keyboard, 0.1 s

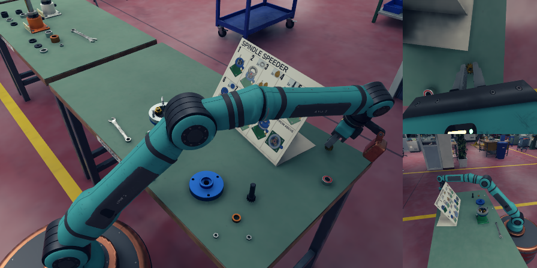R 443 744 796, -25 95 20, 63 0 78, 15. Camera 789, 0 66 75, 100 1 0

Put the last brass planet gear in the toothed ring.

> a1 r25 s2 x5
